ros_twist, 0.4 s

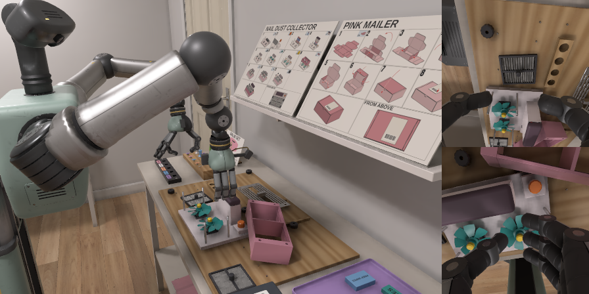R 493 -62 146, 0 1 -100, -13 -99 -1, 16, tips 0 -17 145, 23 16 147, 0 16 147, -23 15 147. L 471 255 174, 0 -24 -97, 100 -1 0, 47, tips 0 33 129, 23 -102 129, 0 -31 131, -23 -100 131. Base. Camera 145 -936 614, 35 88 -32, 92 -39 -4

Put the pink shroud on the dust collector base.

right_twist: {linear: {x: 0.156, y: -0.176, z: -0.057}, angular: {x: 0.00, y: 0.02, z: -0.44}}
right_gripper: {position: 0.024}
right_thumb: {thumb_x: 0.000, thumb_y: 0.000, thumb_z: 0.000}
right_index: {index_x: 0.000, index_y: 0.000, index_z: 0.000}
right_middle: {middle_x: 0.000, middle_y: 0.000, middle_z: 0.000}
right_ring: {ring_x: 0.000, ring_y: 0.000, ring_z: 0.000}
left_twist: {linear: {x: 0.000, y: 0.000, z: 0.000}, angular: {x: 0.00, y: 0.00, z: 0.00}}
left_gripper: {position: 0.046}
left_thumb: {thumb_x: 0.000, thumb_y: 0.000, thumb_z: 0.000}
left_index: {index_x: 0.000, index_y: 0.000, index_z: 0.000}
left_middle: {middle_x: 0.000, middle_y: 0.000, middle_z: 0.000}
left_ring: {ring_x: 0.000, ring_y: 0.000, ring_z: 0.000}
cmd_vel: {linear: {x: 0.000, y: 0.000}, angular: {z: 0.000}}
